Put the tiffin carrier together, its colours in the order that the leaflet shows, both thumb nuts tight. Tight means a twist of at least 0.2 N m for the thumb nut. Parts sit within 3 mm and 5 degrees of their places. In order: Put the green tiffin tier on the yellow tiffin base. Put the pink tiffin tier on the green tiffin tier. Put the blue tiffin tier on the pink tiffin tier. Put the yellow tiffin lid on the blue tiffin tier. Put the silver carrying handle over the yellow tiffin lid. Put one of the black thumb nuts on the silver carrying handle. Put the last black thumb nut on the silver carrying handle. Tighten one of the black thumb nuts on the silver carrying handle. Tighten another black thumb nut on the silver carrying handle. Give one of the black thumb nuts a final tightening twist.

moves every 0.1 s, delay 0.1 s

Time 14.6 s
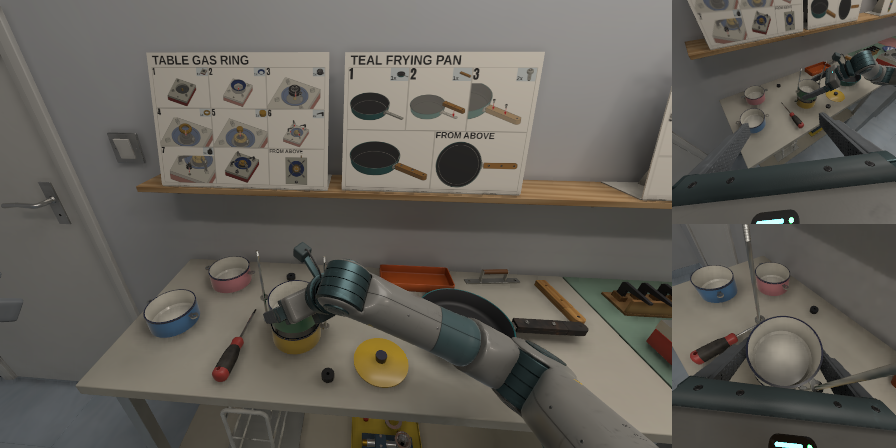C528 R475620373458570557580500560115e579607321 L395562319551558563583485447128e341592233 E505528

R501508498
R501503498
hold
hold
R500500499500500500515
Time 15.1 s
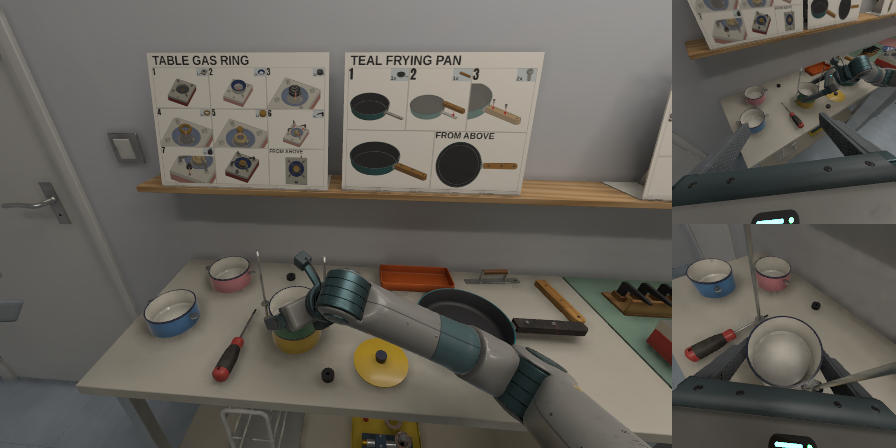C528 R475623373458570557580500560115e580610320 L395562319551558563583485447128e341592233 E505528

hold
hold
hold
R504494495 L502503507502502499500
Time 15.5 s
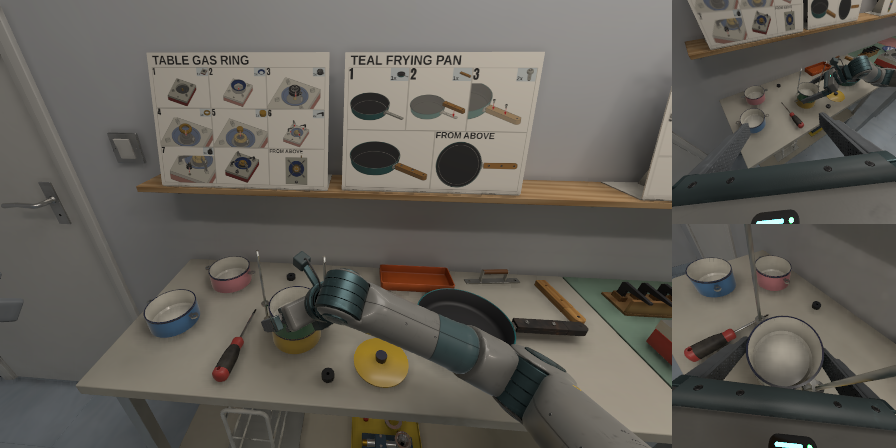C528 R475624373458571557580500560128e580610320 L395562319551558563583485447128e341592233 E505528

R510485488 L503512522506505496500
R515476481 L503521538510507493500
R519469476 L503526547512508492500
R520466473 L504528551511509492500
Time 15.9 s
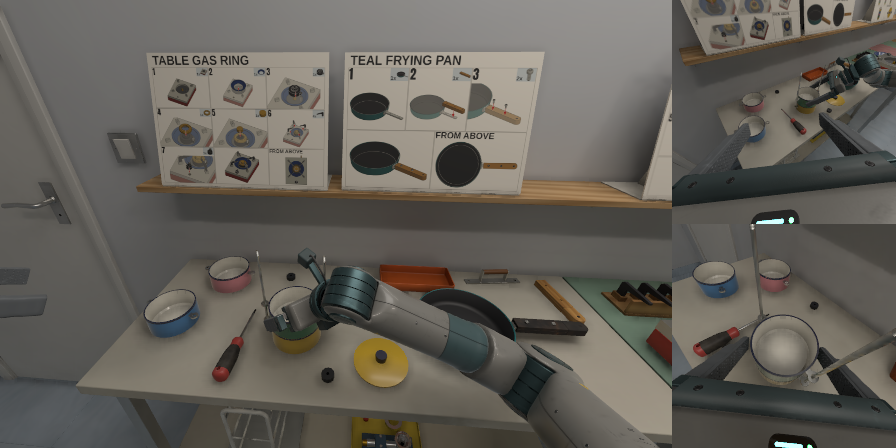C528 R478619369458570557580500560128e582609320 L396567328558551564579485440128e342596233 E505528

R521464471 L505528552510509494500
R523465471500499500500 L506528553508508496500e499499516
R526465471500498500500 L507528554507507498500e496491522
R532470474500493500500 L508528554505507500500
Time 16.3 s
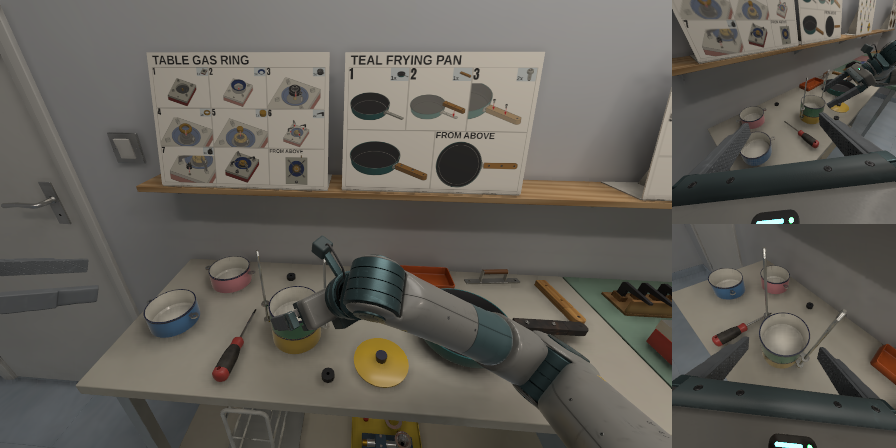C528 R486606359457570557580500560128e586604321 L397577347568539561570487430128e344601237 E505528

R539478478500488499500 L510528554503507503500
R541486484500485499500 L509524549501506504500e490462533
R536491489500486500500 L508519538500504505500e490458527
R529494491500488500500 L504515529500502504500
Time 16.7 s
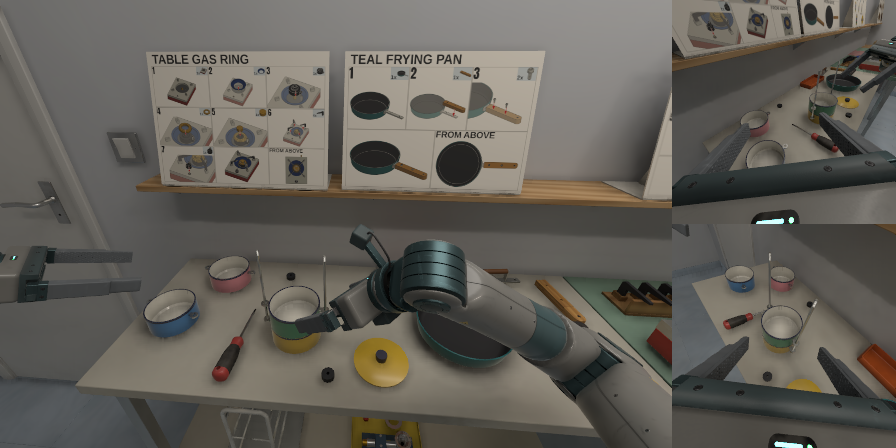C528 R498599352450570551571499570128e600599319 L400587365573539556564490423128e341592247 E505528

R525496493500489500500 L503513524500501504500
R524496493500490500500 L502513524500501504500
R524496494500491500500 L503513524500502504500e506501528
R524497494499491500500 L503514525499502505500e513520534
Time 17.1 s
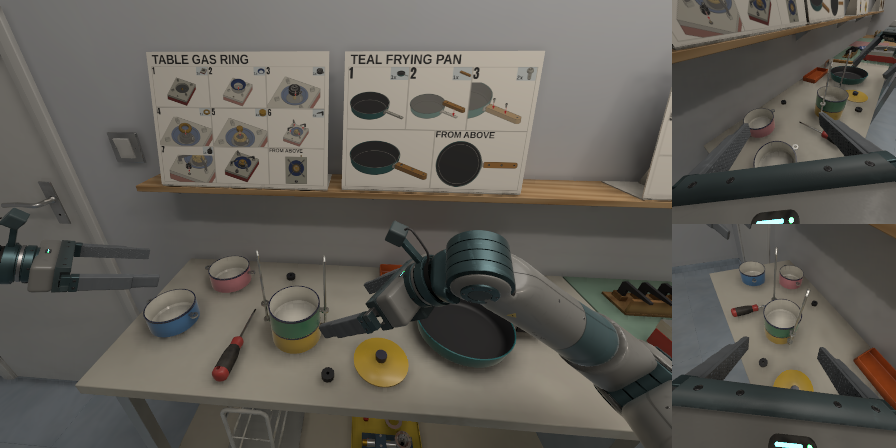C528 R507598350444570544561499579128e613598313 L401592375573543553562493422128e339581256 E505528

R523496493499491500500 L504515525499502505500e519533538
R523496494499492501500 L505517528499502505500e522533541
R523496494500492501500 L506523535498502507500e526528548
R521497494500493500500 L507528543497503509500e531522556
